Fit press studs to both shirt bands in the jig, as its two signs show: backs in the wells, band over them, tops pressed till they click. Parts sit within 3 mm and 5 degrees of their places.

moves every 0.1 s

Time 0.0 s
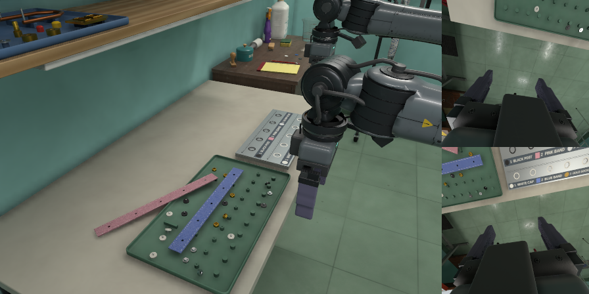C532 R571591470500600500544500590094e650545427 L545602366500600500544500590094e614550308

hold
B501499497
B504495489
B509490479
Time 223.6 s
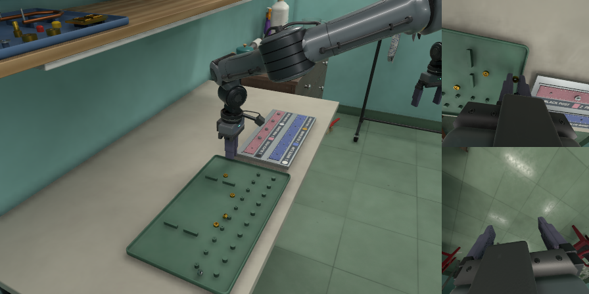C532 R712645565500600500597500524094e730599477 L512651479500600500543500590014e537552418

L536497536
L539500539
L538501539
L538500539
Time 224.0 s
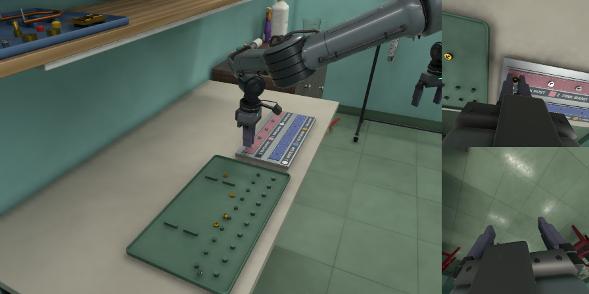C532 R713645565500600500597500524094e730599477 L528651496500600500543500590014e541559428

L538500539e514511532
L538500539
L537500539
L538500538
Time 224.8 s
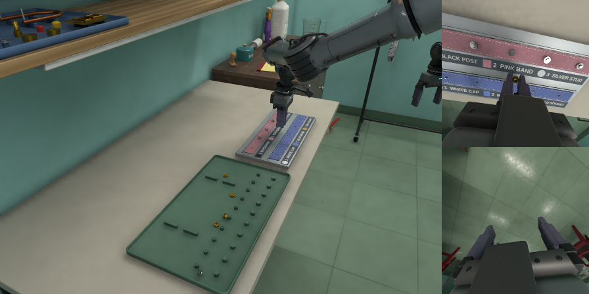C532 R713645565500600500597500524094e730599477 L561651531500600500543500590014e560566461

L538500539
L537500538
L535501535
L527503528
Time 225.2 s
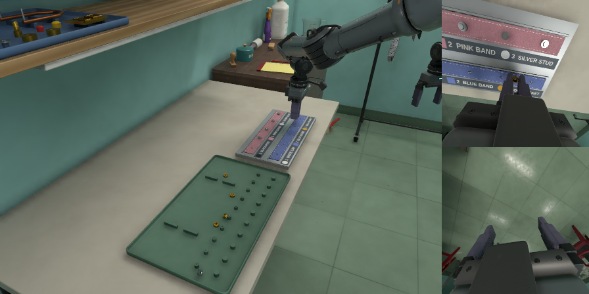C532 R713645565500600500597500524094e730599477 L577651549500600500543500590014e575562478

L519504520
L511504512
L505503506
L502501502
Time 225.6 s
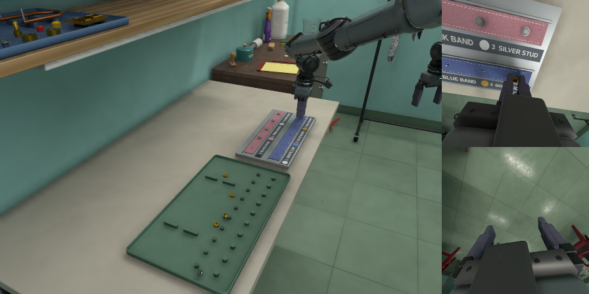C532 R713645565500600500597500524094e730599477 L583653555500600500543500590014e584559485

hold
hold
hold
L500504499
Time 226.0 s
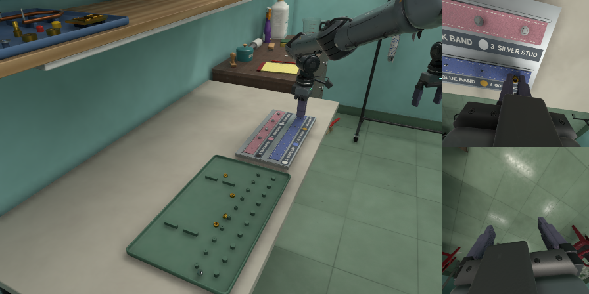C532 R713645565500600500597500524094e730599477 L583653555500600500543500590014e585559485

L501507499
L501507499
L500505500500500500510
L499503500500500500506
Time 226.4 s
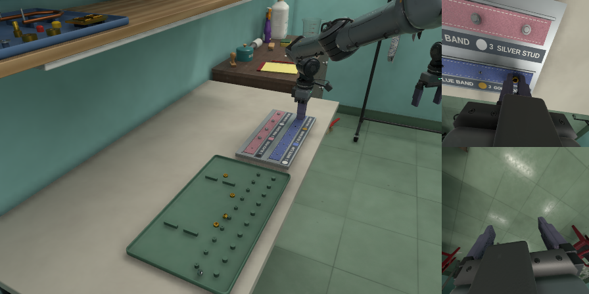C532 R713645565500600500597500524094e730599477 L583655555500600500543500590014e586560485

hold
L500500500
hold
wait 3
L500497500
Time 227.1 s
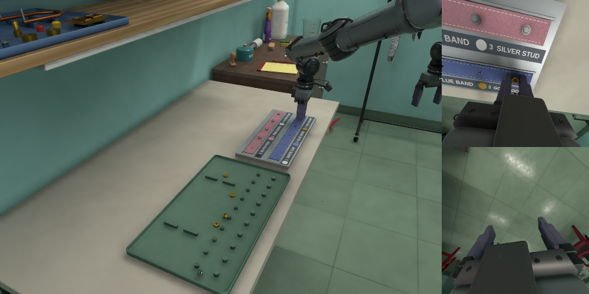C532 R713645565500600500597500524094e730599477 L583655555500600500544500590020e586560485

L500494500
L500495501
L499497500
hold
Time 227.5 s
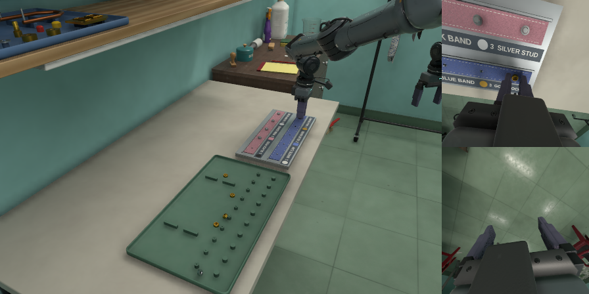C532 R713645565500600500597500524094e730599477 L583653555500600500543500590020e585560485

L500500500
L501500500500500500480
hold
hold
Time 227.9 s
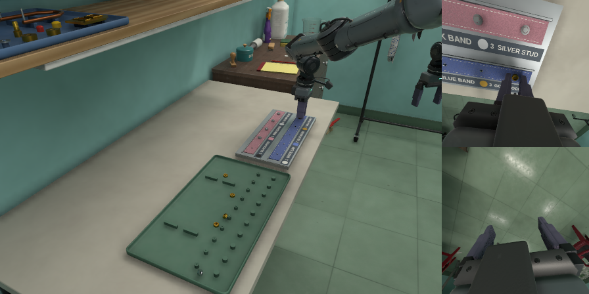C532 R713645565500600500597500524094e730599477 L584653555500600500543500590013e585560485

hold
hold
hold
hold
L500503500
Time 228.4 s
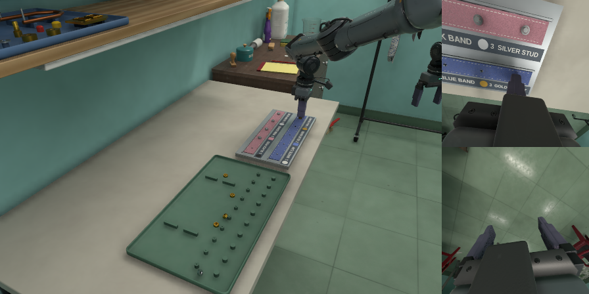C532 R713645565500600500597500524094e730599477 L583653555500600500543500590000e585560485

L500507500
L500508500
L500509499
L500512498
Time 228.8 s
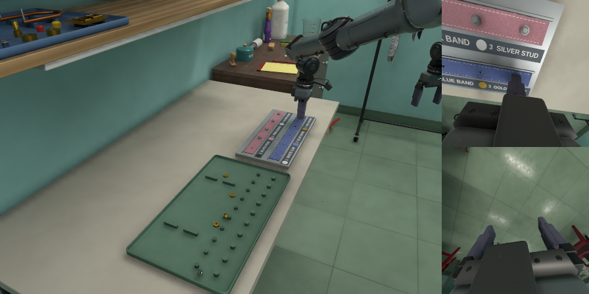C532 R712645565500600500597500524094e730599477 L583655555500600500544500590000e586559486

L500515498
L500515498
hold
hold
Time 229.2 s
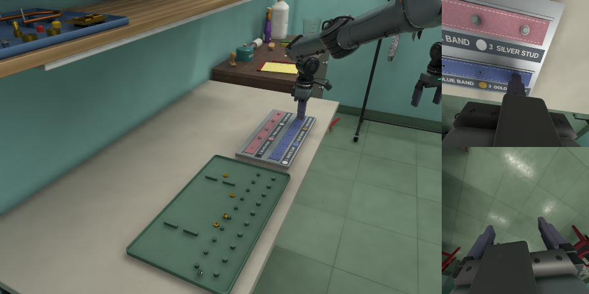C532 R712645565500600500597500524094e730599477 L583655555500600499544501590000e587559487

L500506498
L498498496
L491491488
L481487479501500500510
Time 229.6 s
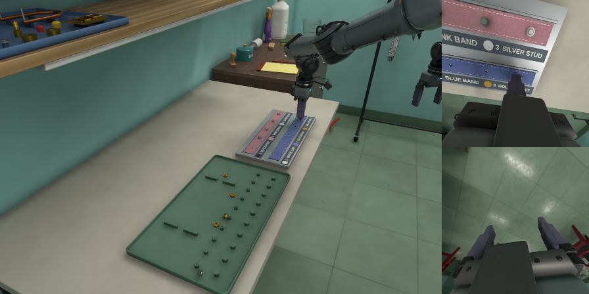C532 R713645566500600500597500524094e730600477 L581652551500600500544500590000e581561483

L472491468501500500507
L467497461500500500508
L465501458e461505461
L465501459
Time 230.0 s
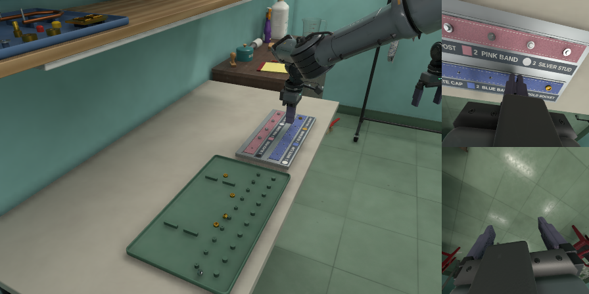C532 R713645565500600500597500524094e730599477 L567651534499600500544500590004e564566465

L465500460500500500505
L465500460500500500505e468493461
L465501459e470488462
L465500459500500499503
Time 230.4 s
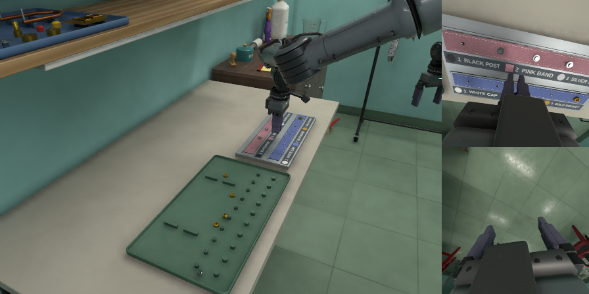C532 R713645565500600500597500524094e730599477 L551651515499600500544500590014e550563447

L465500459
L465501459
L465501459
L465500459500500500504
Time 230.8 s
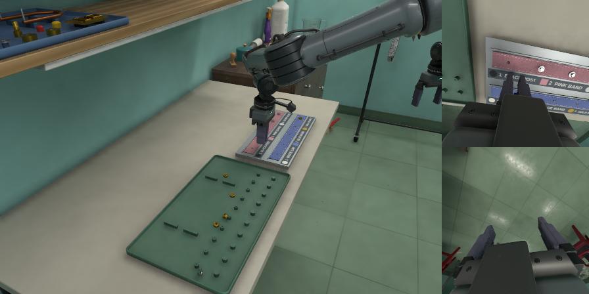C532 R713645565500600500597500524094e730599477 L536651497500600501544499590018e541558430

L465500459
L465500460500500500503
L465500460
L464500459
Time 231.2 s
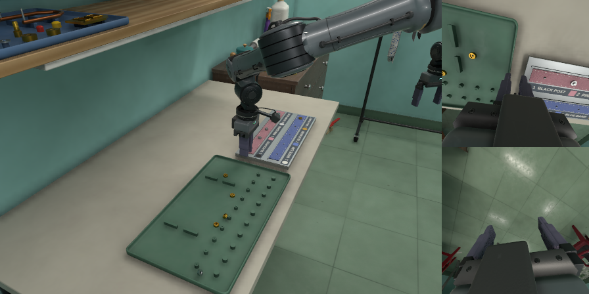C532 R713645565500600500597500524094e730599477 L521651478500600501544499590021e536549416

L465501460
L468502463
L475505471
L482507479500500500503
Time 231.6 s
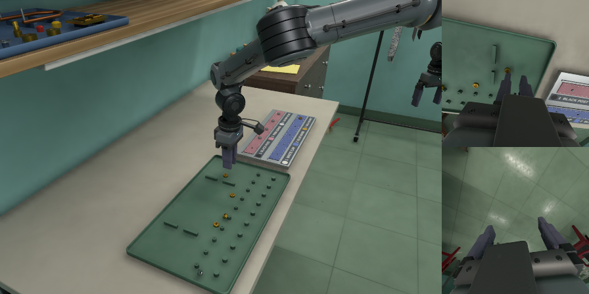C532 R712645565500600500597500524094e730599477 L509652463500600501544499590021e534541408

L490506488
L495503494
L498501498
hold
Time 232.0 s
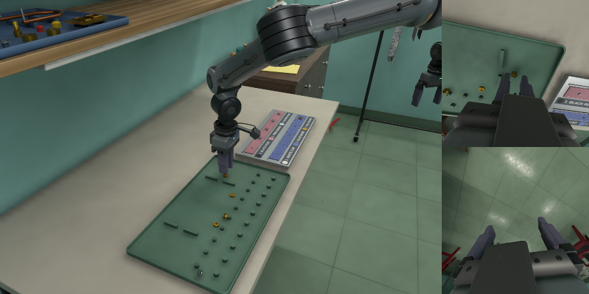C532 R713645565500600500597500524094e730599477 L506653461500600501544499590024e534540407

hold
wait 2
L500506499
L500510499
L500511499
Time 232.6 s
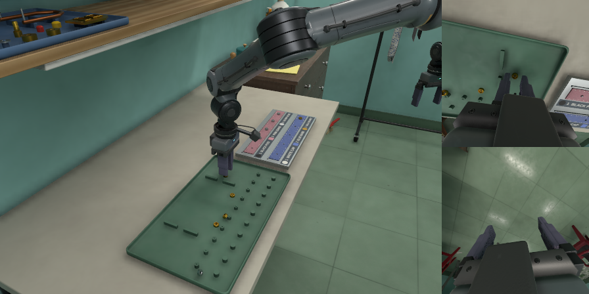C532 R713645565500600500597500524094e730599477 L506656460500600501544500590024e535542408

L500510500
L500508500
L500505500
hold
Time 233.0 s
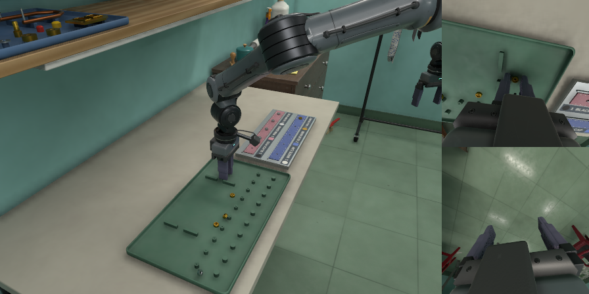C532 R713645565500600500597500524094e730599477 L506659460500600500544500590024e535545409

hold
L499500500500500500485
hold
hold
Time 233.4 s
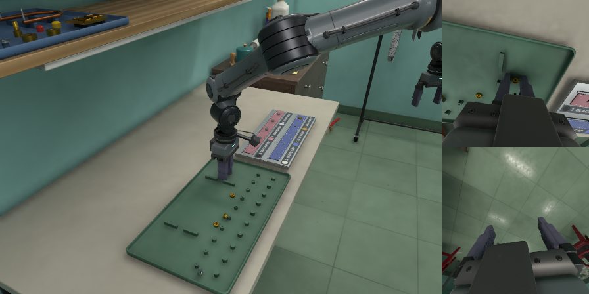C532 R713645565500600500597500524094e730599477 L506659460500600500544500590024e535545409

hold
hold
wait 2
L501500500500500500495
hold
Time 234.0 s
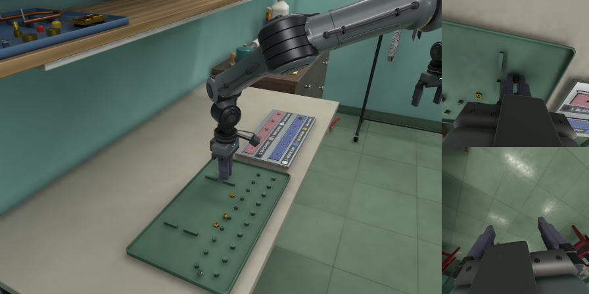C532 R713645565500600500597500524094e730599477 L506659460500600501544500590013e535545409

L500500500
hold
L500499500
L500491500
L501483501
L506481507
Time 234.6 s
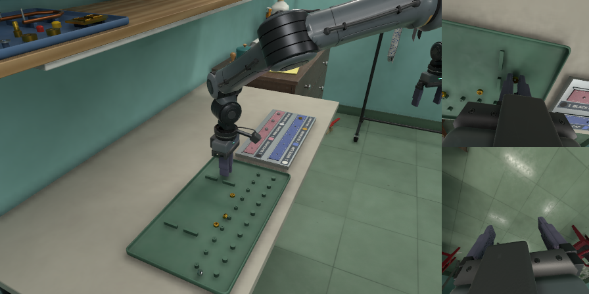C532 R713645565500600500597500524094e730599477 L507655460500600501544500590013e535542408

L515483516
L525490527
L532497535
L536500538
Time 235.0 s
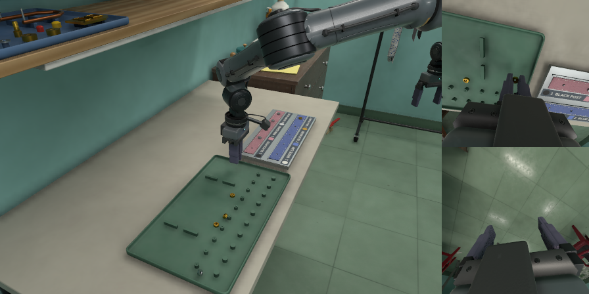C532 R713645565500600500597500524094e730599477 L516651471500600501544500590013e535544411

L536500539e506520523
L535500539
L535500539
L536501538
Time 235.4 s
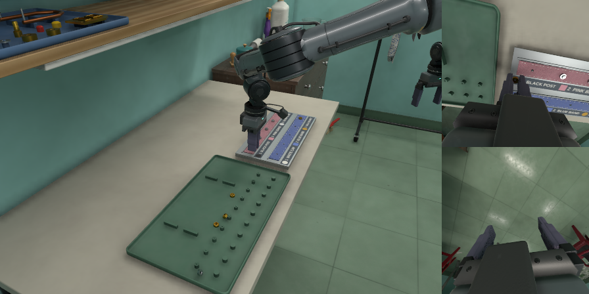C532 R712645565500600500597500524094e730599477 L532651489500600501544500590013e538553422

L536500538
L535500538
L535500538
L535500538
